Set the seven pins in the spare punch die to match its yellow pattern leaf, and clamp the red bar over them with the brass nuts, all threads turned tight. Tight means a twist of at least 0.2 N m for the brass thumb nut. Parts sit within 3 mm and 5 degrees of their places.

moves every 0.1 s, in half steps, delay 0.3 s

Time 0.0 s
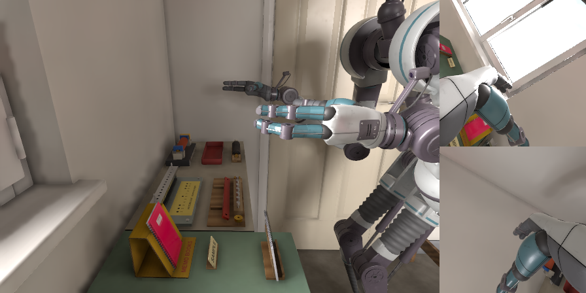C520 R518537544425488435434496575119t521486652i530630654m506630655e667615560 L530527373424495564564502577119t521513652i530370654m506370654e671609379

hold
B499502500
B497506500
B494512500
B491519500
B489524500
B487529500
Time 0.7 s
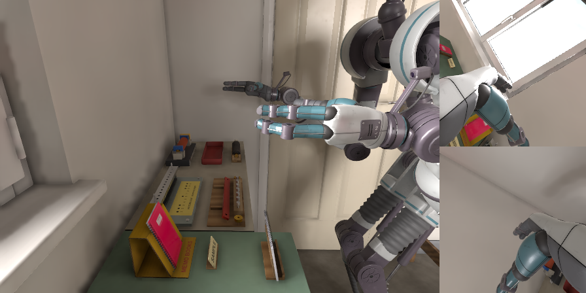C520 R519538542425488435434497575119t521486652i530630654m506630655e668615557 L531527371424496564564502577119t521513652i530370654m506370654e672609377

B485532500
B484534500
B484535501
B484535501
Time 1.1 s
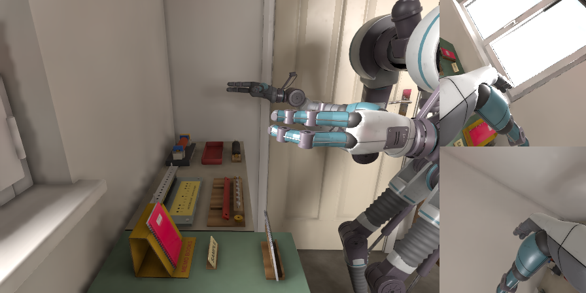C520 R524537529425488435434497575119t521486652i530630654m506630655e673615545 L536527358424495564564502577119t521513652i530370654m506370654e677609364

B484533500
B485530500
B487527500
B489523500
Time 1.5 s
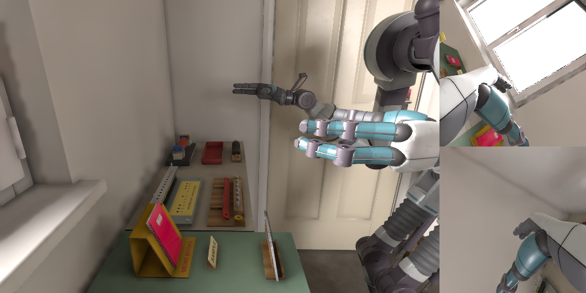C520 R530537513425488435434496575119t521486652i530630654m506630655e679615529 L543527342424495564564502577119t521513652i530370654m506370654e684609349

B492518500
B495512500
B497506500
hold
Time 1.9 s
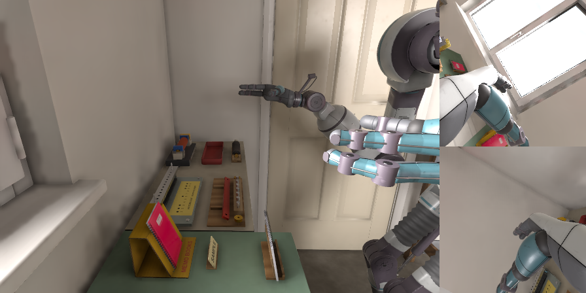C520 R534537503425488435434496575119t521486652i530630654m506630655e684615519 L547527331424495564564502577119t521513652i530370654m506370654e688609338

hold
hold
hold
hold
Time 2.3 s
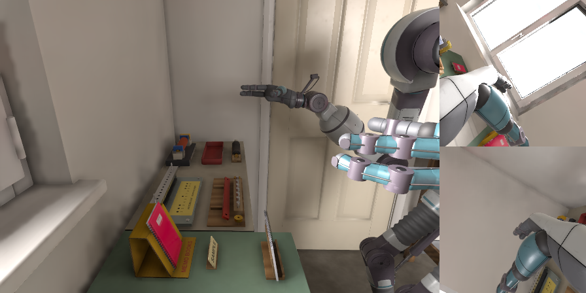C520 R535537502425488435434497575119t521486652i530630654m506630655e684615517 L548527330424495564564502577119t521513652i530370654m506370654e689609337

hold
hold
hold
R500488500e494498483 L500490500e499492498
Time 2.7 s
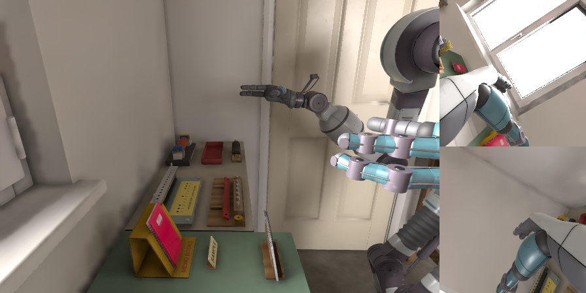C520 R535537501425488434434496575119t521486652i530630654m506630655e684615517 L548527330424495564564502577119t521513652i530370654m506370654e689609337

R500468500501500502500e488488462 L502470499501500502500e497478497
R502448499501500504500e483474451 L502452499e496464499
R502444499e483466451 L502446499501500502500e493458498
R500446500e482464455 L500446500e491458498
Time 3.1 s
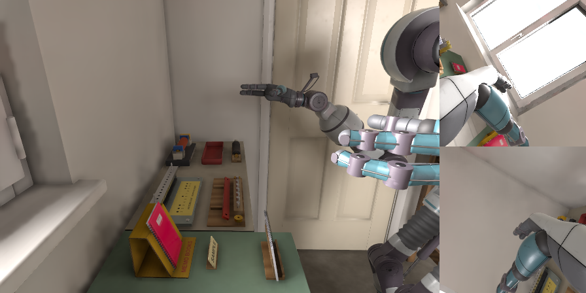C520 R535534502425488434434496575119t521486652i530630654m506630655e682615513 L548524330424495564564502577119t521513652i530370654m506370654e688607336

R500458500e489462457 L500456500e495460503
R498476501499500498500e504460462 L500474500499500498500e503462512
R498502501499500496500e516470467 L498498501499500496500e512472513
R500512500e511488479 L498508501
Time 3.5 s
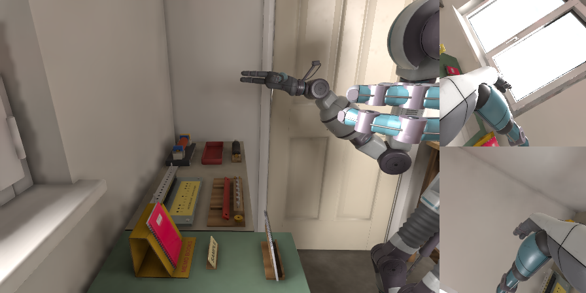C520 R535522501426487434434495575119t521486652i530630654m506630655e679607504 L548512330424494564564503577119t521513652i530370654m506370654e686598336

R500512500 L498508501
hold
L500494500500500500500
hold
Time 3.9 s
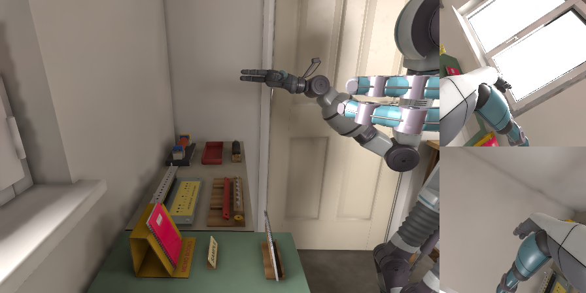C520 R535523501425488434434497575119t521486652i530630654m506630655e681603499 L548513330424495564564502577119t521513652i530370654m506370654e688595338

Li499500500m500503500
Li497500500m500524497
Li494500500m501558479
Li493500499m502568450
Lm502548445
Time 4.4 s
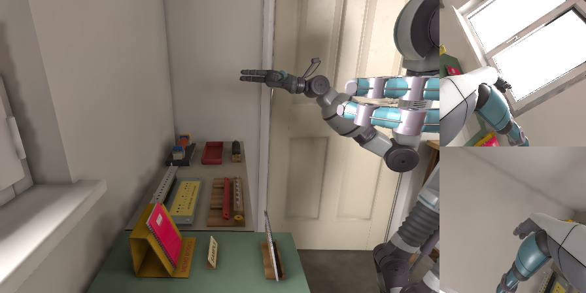C520 R535523501425488434434497575119t521486652i530630654m506630655e681603499 L548512330424495564564501577119t521514652i529370654m506372654e688595338

Lm502519460
Lm501504484
Lm500501495
hold
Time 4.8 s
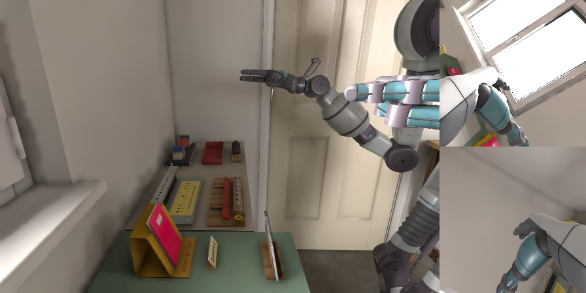C520 R535522501425488434434497575119t521486652i530630654m506630655e681603499 L548512330424495564564501577084t521514652i522374654m508444603e688595338

Ri499500500m500497500 Lm500500499
Ri497500500m500476497
Ri494500499m501442479
Ri493500499m502432450
Rm502452445
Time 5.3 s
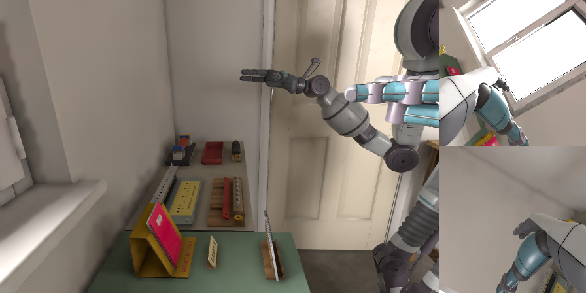C520 R535522501425488434434497575119t521486652i529630654m506628654e681603499 L548512330424495564564502577083t521514652i522375654m508446593e688595338

Rm502481460
Rm501496484
Rm500499495
hold
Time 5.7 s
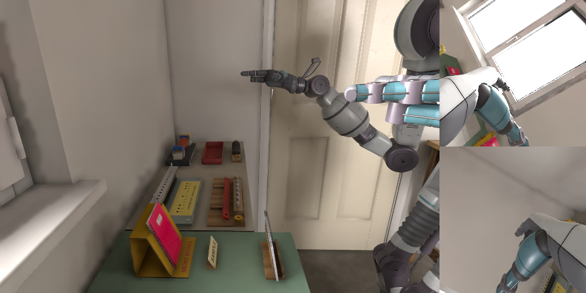C520 R535522501425488434434497575086t521486652i522629653m508556603e681603499 L548512330424495564564502577083t521514652i522375654m508446593e688595338

Rm500500499
hold
R498504499502498499500t500503501i499490502 L498504507498502499500t500497501i499503501
R495512497507496496500t500506501i499486502e508492546 L491514521493506496500t500494501i499507500
R491522496513492493500t500509501i500485501e512486579 L481528540486512493500t500491501i500510500
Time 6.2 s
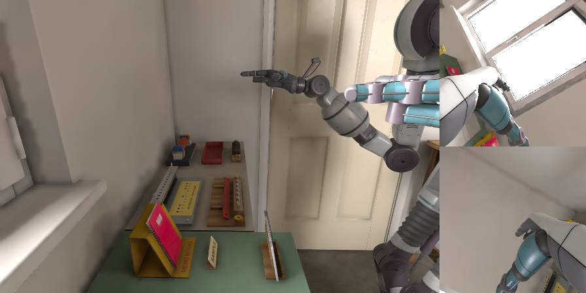C520 R535522501425488434434497575085t521486652i522629653m508555593e681603499 L548512330424495564564502577083t521514652i522375654m508446593e688595338

R486534493518486491500t500511500i500488500e510478601 L472542561479516491500t500490501i500510500
R483544490522482488500t500511500i500490500 L467552573475520490500t500489500i500509500
R482546488524480488500t500511500i500489500 L464552578474522488500t500489500i500510500
R482544488524480488500t500511500i500489500 L464552578474522486500t500489500i500511500
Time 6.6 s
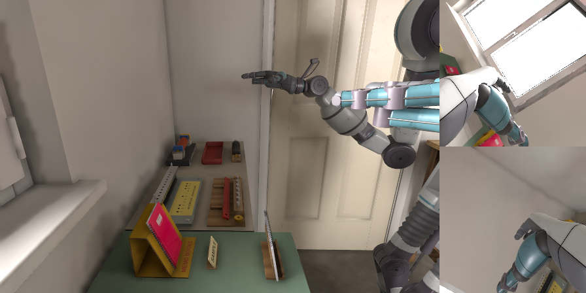C520 R533526500428495431431494572070t522494653i521614654m508555593e682600513 L545517337428503569569505572071t522506653i522384655m508446593e689593333

R480546489526480487500t500511500i500489500 L466554577472522487500t500490500i500510500
R480546489526480487500t499511500i500489500 L466554577472522487500t500489500i500510500
R480544487523480486500t500511500i501489500 L465554579474522488500t499490500i500510500
R480544487523480486500t500511500i501489500 L463552580474524488500t500490500i501511500
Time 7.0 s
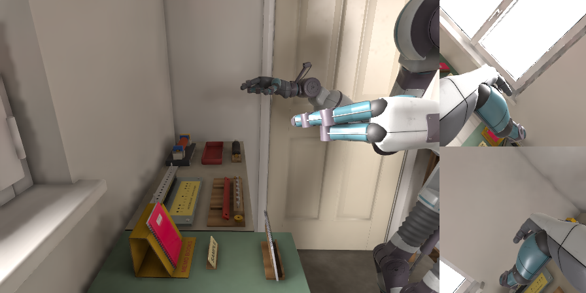C520 R530537497439514422421489560050t522507653i521601654m508555593e682592536 L538529354440523577580511559051t522493653i522396655m508446593e684589323

R480546489526480487500t500510500i501489500 L462554578472524487500t500490500i501511500
R480546487526480487500t500510500i500496500 L463554580472522487500t500490500i501511500
R480546487526480487500t500510500i501496500 L463554580472522487500t500490500i500506500
R480546487526480487500t500510500i500498500 L463552582474522486500t500490500i500505500
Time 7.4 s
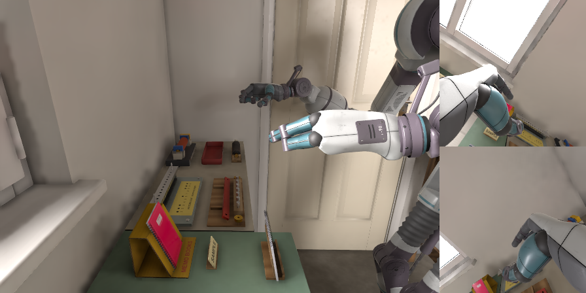C520 R526548494453534418412488545030t521521653i522587655m508554593e675582554 L531542371457543579590514542033t521481653i522409655m508446593e671584314

R480544487524480488500t501504499i501492499m500500499 L463552582474522488500t500498499i500505499
R479546485524482488500t500499500i499500500m500499500 L463554582472522489500t501488497i502515496m500500497
R479546485524482488500t500501500i500500501m500500501 L463554582472522489500t500499500i500501500m501500500
R481550484526480487500t500504499i500497499m501500500 L463554582474522488500t500498500i500501500m500500501
